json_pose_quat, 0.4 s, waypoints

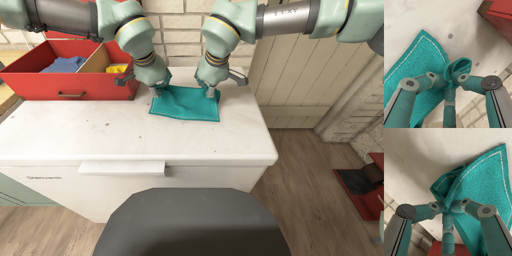R 577 -54 73, 42 5 -91, -46 87 -17, 6, tips 0 -12 144, 10 5 143, -8 5 142. L 576 112 72, 42 -5 -90, 46 87 17, 8, tips 0 14 144, 7 -6 142, -13 -3 143. Base. Head 0 48. Camera 105 0 401, 66 0 -75, 0 -100 0
{"right": {"position": [0.577, -0.054, 0.073], "rotation": [0.215, -0.252, 0.943, -0.032], "gripper": 0.006, "thumb": [0.000, -0.012, 0.144], "index": [0.010, 0.005, 0.143], "middle": [-0.008, 0.005, 0.142]}, "left": {"position": [0.576, 0.112, 0.072], "rotation": [0.216, 0.253, 0.943, 0.033], "gripper": 0.008, "thumb": [0.000, 0.014, 0.144], "index": [0.007, -0.006, 0.142], "middle": [-0.013, -0.003, 0.143]}, "base": [0.000, 0.000, 0.000], "head": [0.001, 0.839]}

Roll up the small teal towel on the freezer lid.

{"right": {"position": [0.592, -0.055, 0.053], "rotation": [0.298, -0.248, 0.920, -0.055], "gripper": 0.011, "thumb": [0.000, 0.007, 0.132], "index": [-0.014, -0.008, 0.125], "middle": [0.014, -0.009, 0.124]}, "left": {"position": [0.592, 0.113, 0.054], "rotation": [0.300, 0.247, 0.920, 0.056], "thumb": [0.000, -0.006, 0.132], "index": [-0.013, 0.008, 0.125], "middle": [0.014, 0.008, 0.125]}, "base": [-0.001, 0.000, 0.000], "head": [0.002, 0.835]}
